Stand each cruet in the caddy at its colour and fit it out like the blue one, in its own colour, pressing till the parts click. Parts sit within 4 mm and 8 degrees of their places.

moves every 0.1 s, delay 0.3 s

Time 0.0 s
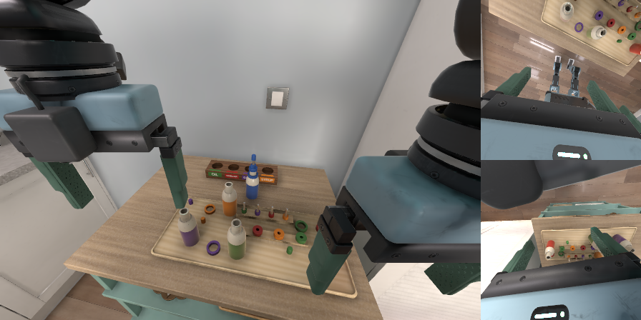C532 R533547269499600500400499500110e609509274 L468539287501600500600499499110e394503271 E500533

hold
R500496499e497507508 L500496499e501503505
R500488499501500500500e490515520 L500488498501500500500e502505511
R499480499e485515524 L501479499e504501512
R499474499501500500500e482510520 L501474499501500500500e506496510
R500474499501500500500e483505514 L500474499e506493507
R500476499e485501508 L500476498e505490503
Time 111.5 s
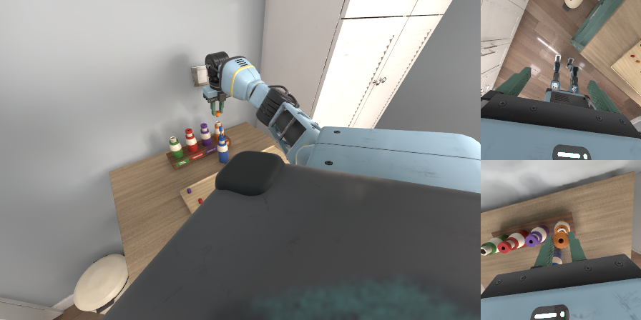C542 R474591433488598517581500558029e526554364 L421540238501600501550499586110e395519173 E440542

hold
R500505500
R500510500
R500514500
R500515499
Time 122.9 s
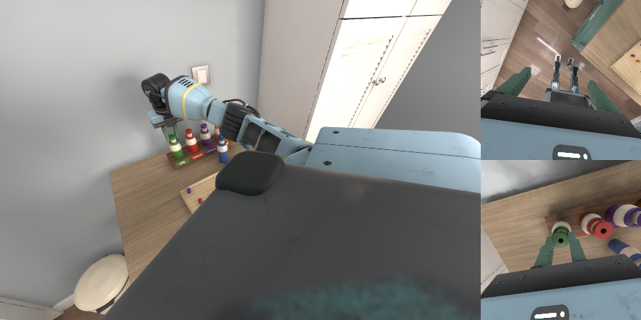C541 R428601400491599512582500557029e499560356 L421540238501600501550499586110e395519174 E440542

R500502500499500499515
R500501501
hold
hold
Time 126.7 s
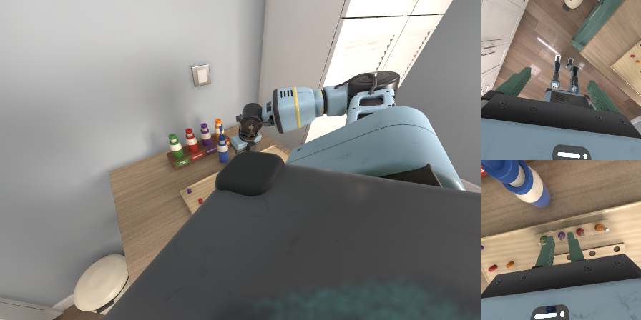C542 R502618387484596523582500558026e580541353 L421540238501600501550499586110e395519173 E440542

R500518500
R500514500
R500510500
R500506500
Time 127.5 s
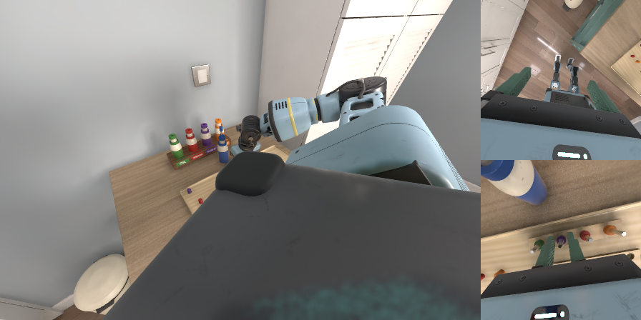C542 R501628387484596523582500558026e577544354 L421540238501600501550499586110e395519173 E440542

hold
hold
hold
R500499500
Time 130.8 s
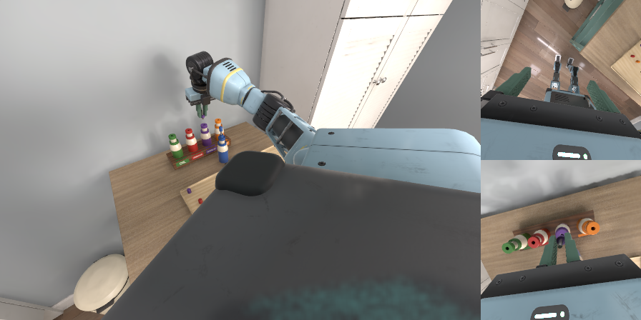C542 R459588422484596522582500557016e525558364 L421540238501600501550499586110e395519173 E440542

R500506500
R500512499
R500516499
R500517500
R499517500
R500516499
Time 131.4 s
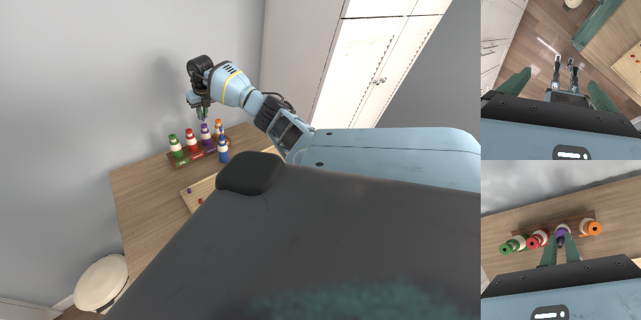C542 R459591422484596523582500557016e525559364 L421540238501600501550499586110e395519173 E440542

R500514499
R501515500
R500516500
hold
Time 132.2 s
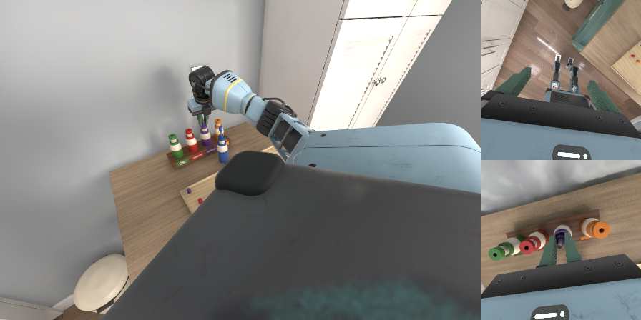C541 R458598423483596524582500557016e527563364 L421540238501600501550499586110e395519173 E440542

R500501501499499499508
hold
hold
R500500499
R500496500
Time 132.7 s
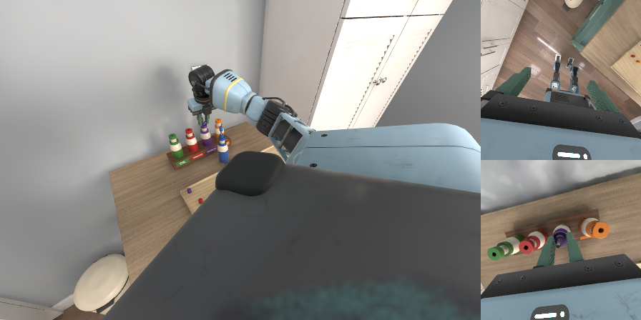C542 R459598422484596523582500558025e527562363 L421540238501600501550499586110e395519173 E440542

R499491501
R498488502
R498490502
R499495502
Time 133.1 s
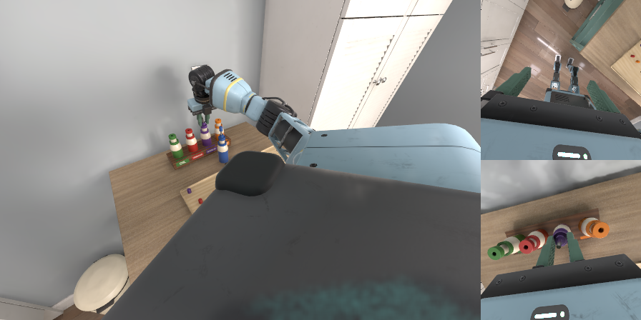C542 R459597422484596523581500558024e527562363 L421540238501600501550499586110e395519173 E440542

hold
hold
R500500500500500500476
hold
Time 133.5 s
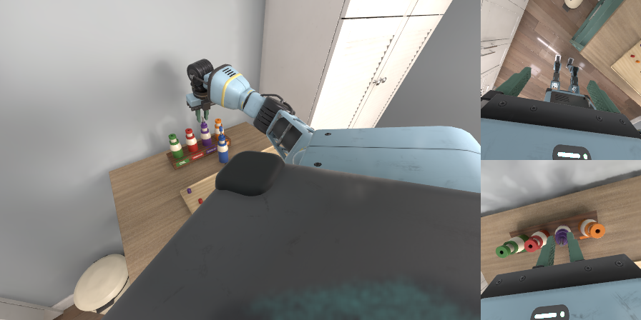C542 R458593423484596523581500558024e525560363 L421540238501600501550499586110e395519173 E440542

hold
hold
R500501500
R500504500
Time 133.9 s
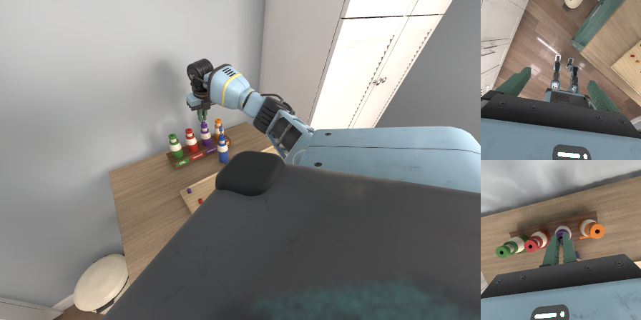C542 R458593423484596523581500558007e525560363 L421540238501600501550499586110e395519173 E440542

R500508500
R500514500
R500520500
R500524501
R500527501498500498500
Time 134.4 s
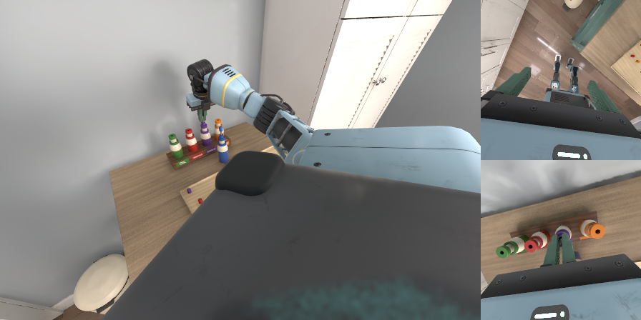C541 R458594423483596523582500558007e525560364 L421540238501600501550499586110e395519173 E440542

R500523501
hold
hold
hold
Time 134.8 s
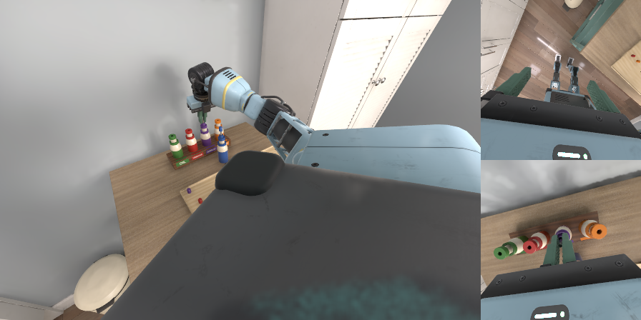C541 R457595424482595524582501558007e525561364 L421540238501600501550499586110e395519174 E440542

R500512501
R500503501498500498517
R500501501
hold
hold
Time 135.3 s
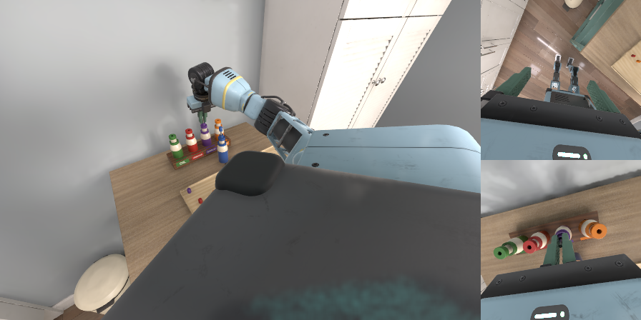C541 R458595424483596524582500558007e525561364 L421540238501600501550499586110e395519174 E440542

R500500500500500500506
R499495500
R500487500
R502476500
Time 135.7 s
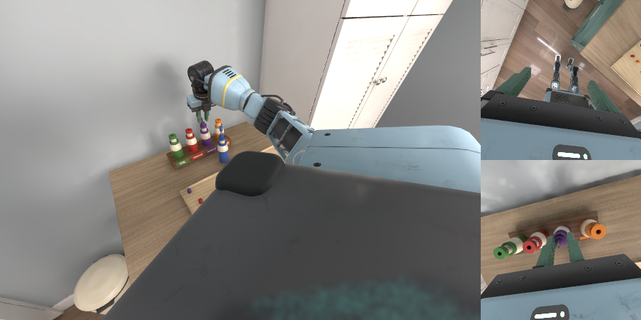C542 R458595423484596522582500558024e525561363 L421540238500600501550499586110e395519173 E440542

R505470498
R517475493500500499500
R531485489499500499500
R543498485
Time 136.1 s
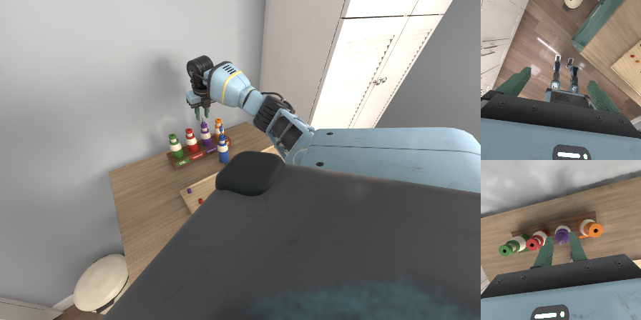C542 R458589423484596522582500558030e525558363 L421540238500600501550499586110e395519173 E440542

R548507482498500499500
R552512481
R551513481498500499500
R551514480498500499500
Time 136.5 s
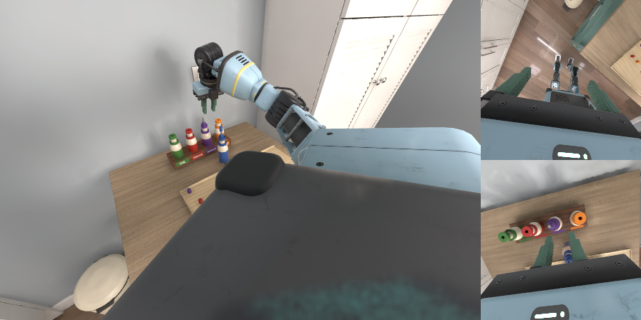C542 R473582417484596522582500558030e544557364 L421540238501600501550499586110e395519173 E440542

R551516480497500499500
R549520481497500499500
R546525482498500499500
R541532484498500499500
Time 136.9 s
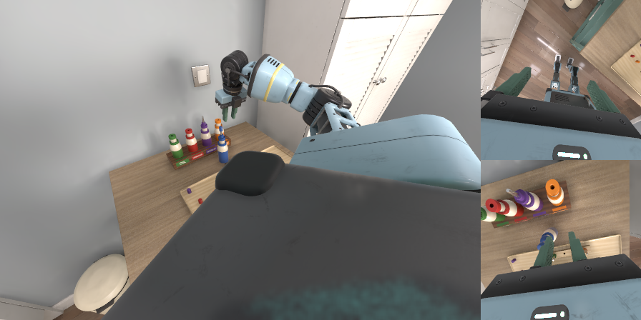C542 R492587410486597521582499558030e564552360 L421540238501600501550499586110e395519173 E440542

R535537486e521480483
R526539490498500499500
R517537494
R510533496
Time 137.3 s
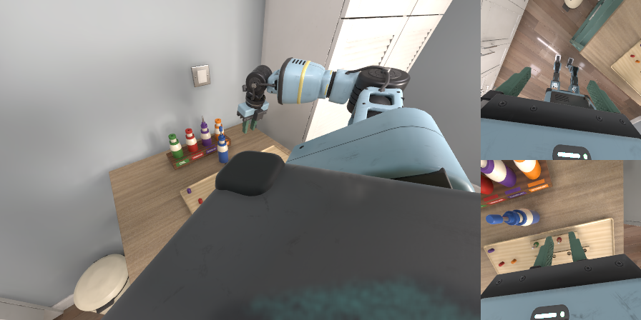C542 R513599402487597519582500558030e584535349 L421540238501600501550499586110e395519173 E440542

R505526498499500500500
R501518499
R500511500
hold
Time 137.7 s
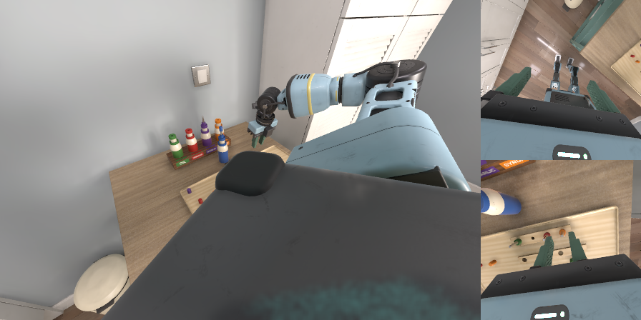C542 R520614400488598517582500558030e585534348 L421540238501600501550499586110e395519173 E440542

R500501500
hold
hold
hold
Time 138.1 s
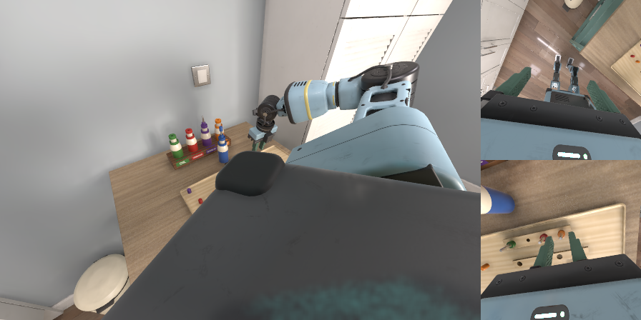C542 R520618400488598517582500558030e584535349 L421540238501600501550499586110e395519173 E440542

R500505500
R500510500
R500516500
R499520500
R500519499
R500515499
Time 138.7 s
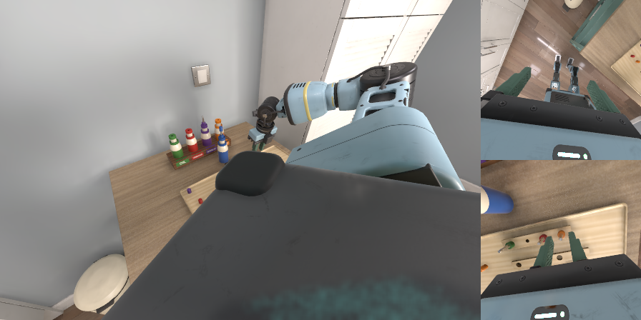C542 R520620400488598517582500558030e584536349 L421540238501600501550499586110e395519173 E440542

R500510500
R500506500
hold
hold
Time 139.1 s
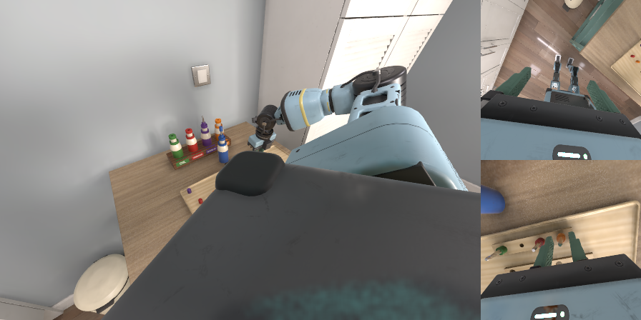C542 R520628400488598517582500558030e582539351 L421540238501600501550499586110e395519173 E440542

R500500500500500500470
hold
hold
hold
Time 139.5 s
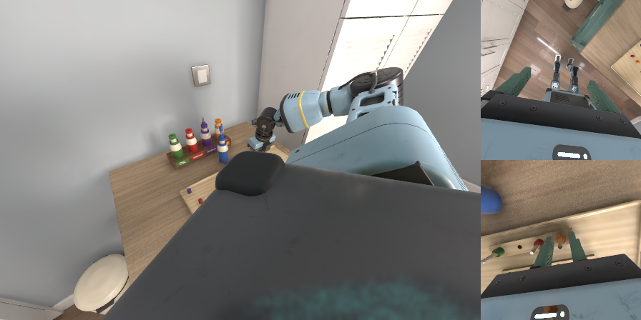C542 R520629400488598517582500558030e582539351 L421540238501600501550499586110e395519173 E440542

R500499500
R500494500
R499487501
R492478506
R483471512
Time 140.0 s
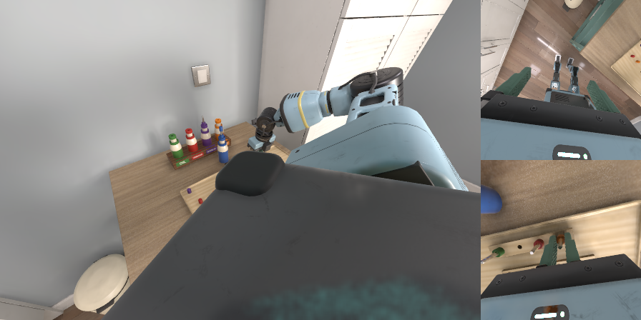C542 R520629400488598517582500558016e582539351 L421540238501600501550499586110e395519173 E440542

R473469519
R467471525
R463472528501500500500
R463473528
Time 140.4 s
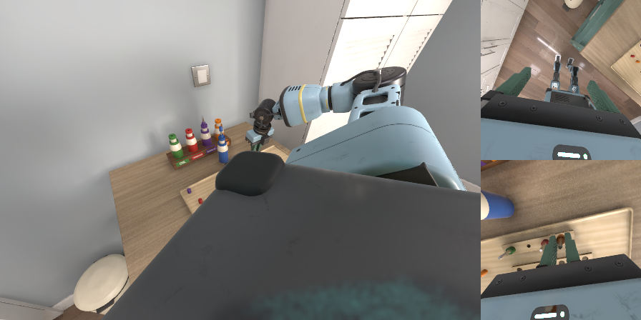C542 R516620402488598517582500558016e581539352 L421540238501600501550499586110e395519173 E440542

R462472528
R462473528
R463474528501500499500e447515513
R464474527
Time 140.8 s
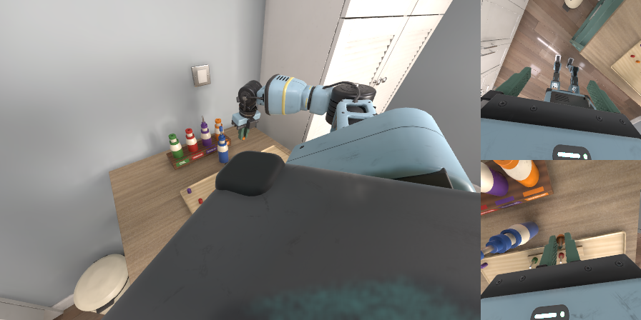C542 R501608413488598517582501558016e570550358 L421540238501600501550499586110e395519173 E440542

R467475524
R471480521
R478484517
R483487514
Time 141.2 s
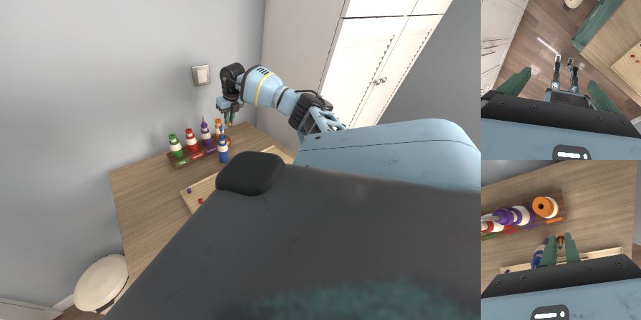C542 R486596424488598516582501558016e548557364 L421540238501600501550499586110e395519173 E440542

R490492509
R494495505
R497498503501500500500
R498499502
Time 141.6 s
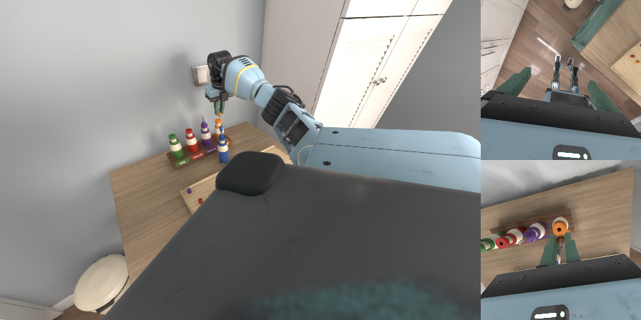C542 R476589432488598516581501558016e529554365 L421540238501600501550499586110e395519173 E440542

hold
hold
hold
hold
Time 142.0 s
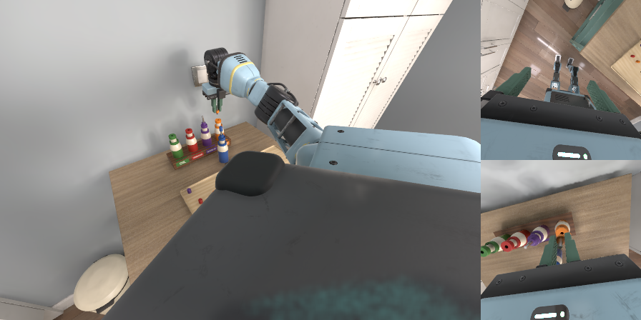C542 R474588433488598517581500558016e526553364 L421540238501600501550499586110e395519173 E440542

hold
R500506500
R501512500
R501516500
R500517500
R500517499
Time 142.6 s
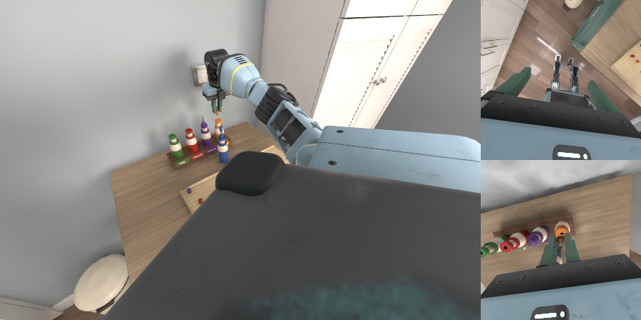C542 R474590433488598517581500558016e526554364 L421540238501600501550499586110e395519173 E440542

R500516499
R500515500
R500515500
R501515500
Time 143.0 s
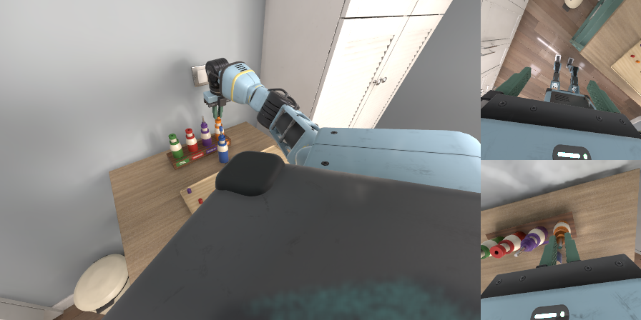C542 R474597433488598517582500558016e528557364 L421540238501600501550499586110e395519173 E440542

hold
R500512501
hold
hold
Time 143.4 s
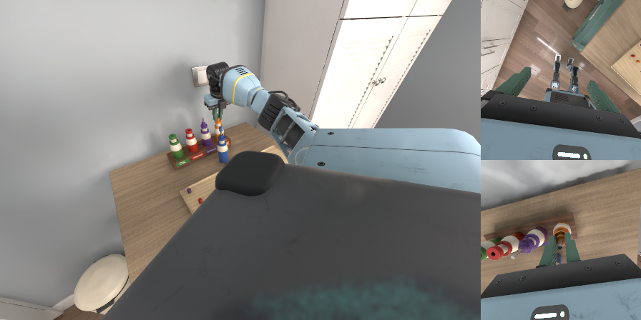C541 R474598434487597518582500558016e528558365 L421540238501600501550499586110e395519173 E440542

R500506501
R501502501499500499514
R500501500
R500500500
hold
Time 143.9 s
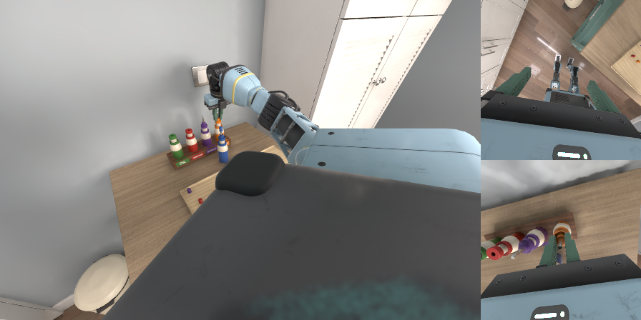C541 R474598433487598518582500558016e528558365 L421540238501600501550499586110e395519173 E440542

R500499500
R500494500
R500487500
R500478500
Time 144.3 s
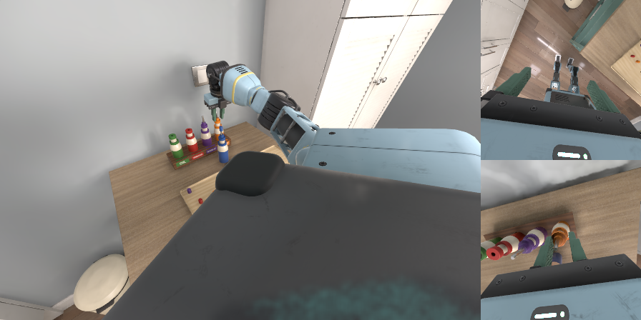C542 R474598433488598517582500558030e528557364 L421540238501600501550499586110e395519173 E440542

R501474499
R504478496
R508489491
R516505483499500499500
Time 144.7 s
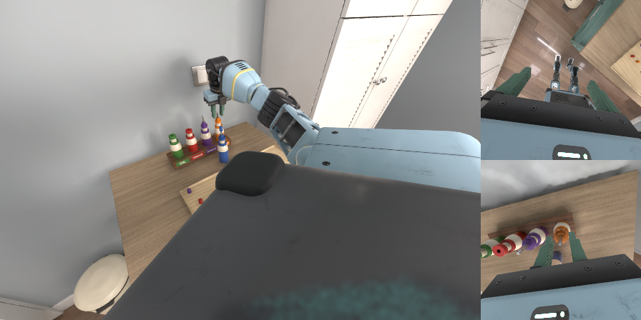C542 R474591433488598517582500558030e527554364 L421540238501600501550499586110e395519173 E440542

R524518475
R530527469498500499500
R532529465497500499500
R532530464
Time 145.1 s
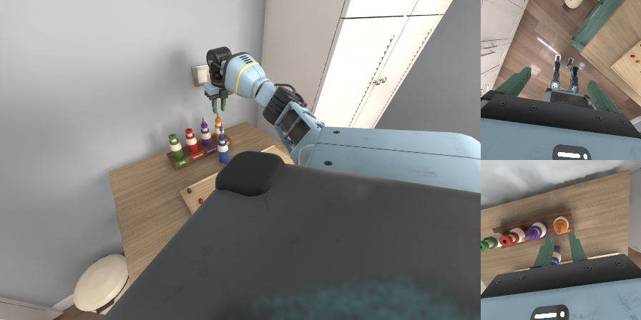C542 R478588429488598517581500558030e534555365 L421540238501600501550499586110e396519173 E440542

R532531463497500499500
R532531464497500499500
R531529466497500499500
R529526469
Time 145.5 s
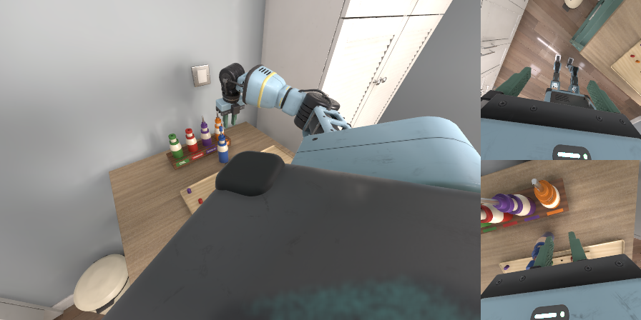C542 R490599415490598516582499558030e558556362 L421540238501600501550499586110e395519173 E440542

R525523472498500499500
R519519478498500500500
R515514484
R510509489
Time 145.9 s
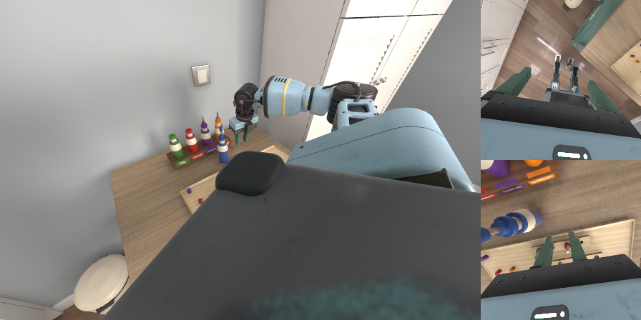C542 R503611401492599513582499558030e574546356 L421540238501600501550499586110e395519173 E440542

R506506493
R503503497
hold
hold
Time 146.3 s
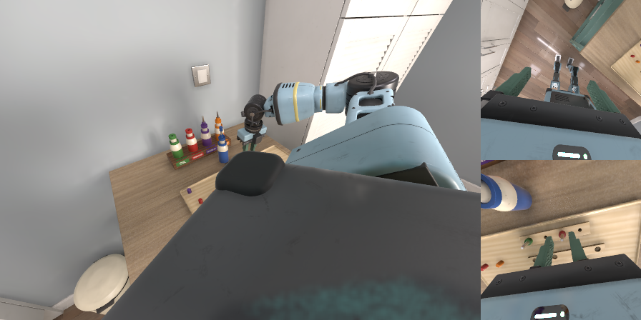C542 R510617394492599512582500558030e580540353 L421540238501600501550499586110e395519173 E440542

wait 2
R500505500
R500510500
R500516500
R500519500
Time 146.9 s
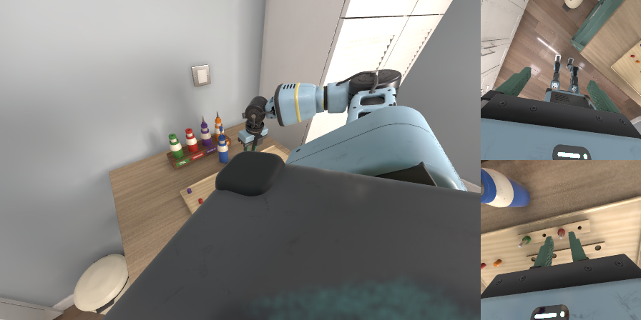C542 R511618393492599512582500558030e580540352 L421540238501600501550499586110e395519173 E440542

R500519500
R500515500
R500510500
R500506500
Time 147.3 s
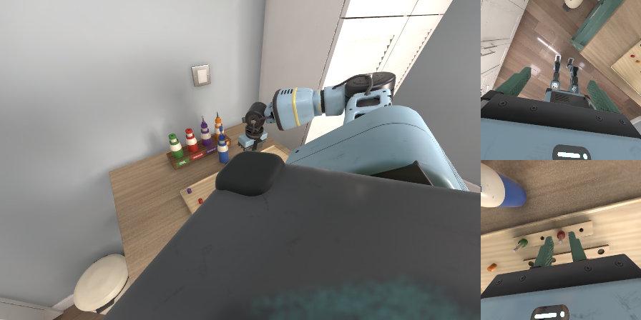C542 R511624393492599511582500558030e579542353 L421540238501600501550499586110e395519173 E440542

hold
hold
R500500500500500500470
hold
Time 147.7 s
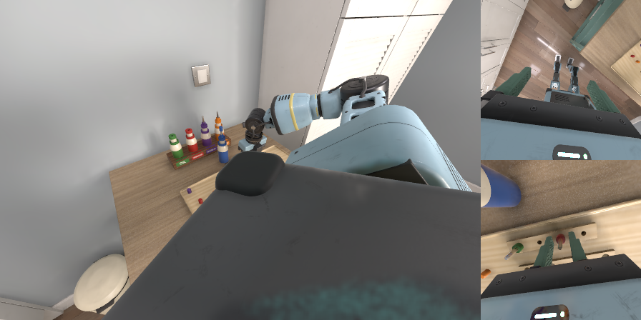C542 R511629393492599512582500558030e578543354 L421540238501600501550499586110e395519173 E440542

hold
hold
R500499500
R500494500
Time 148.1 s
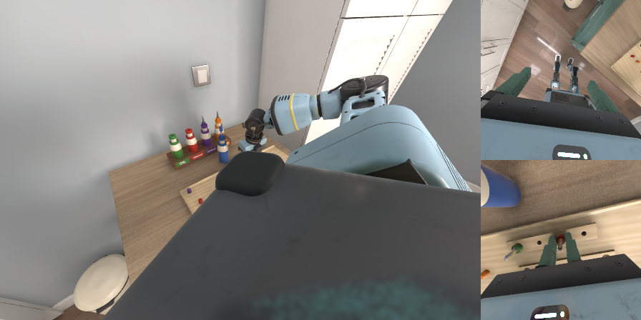C542 R511629393492599512582500558016e578543354 L421540238501600501550499586110e395519173 E440542

R500487500
R499475500
R498463501
R496454502
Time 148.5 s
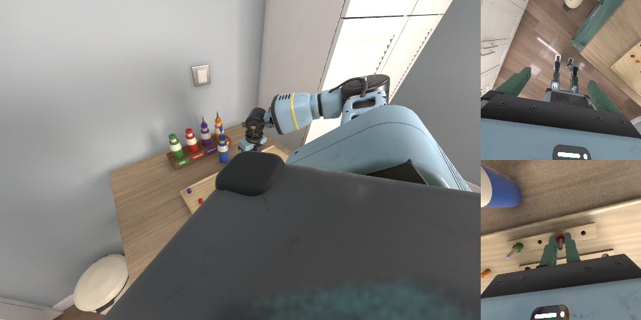C542 R511627393492599512582500558016e578543354 L421540238501600501550499586110e395519173 E440542

R493450502e503499498
R489449503500500499500
R484451505
R477454507
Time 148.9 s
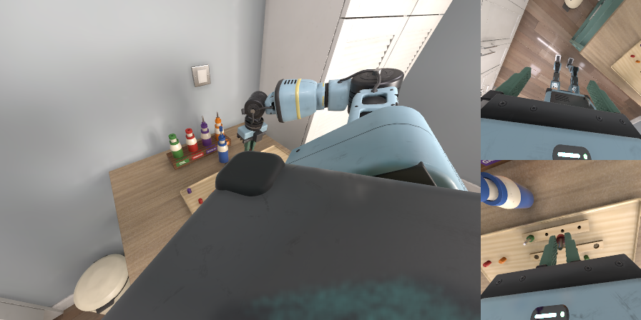C542 R510611393492599512582500558016e580539352 L421540238501600501550499586110e395519173 E440542

R470458509
R462466510
R456476511
R451486513501500500500
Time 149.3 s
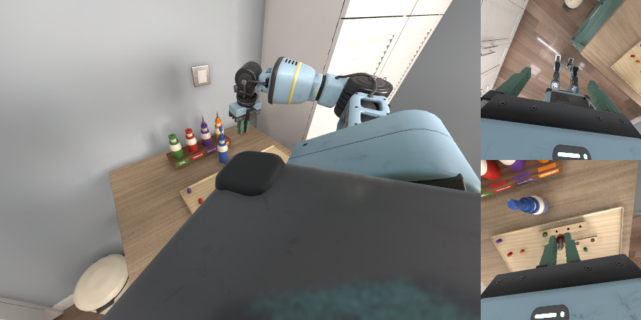C542 R501590396492599511582500558016e576543355 L421540238501600501550499586110e395519173 E440542

R449495514
R448502513
R448506513
R449507513
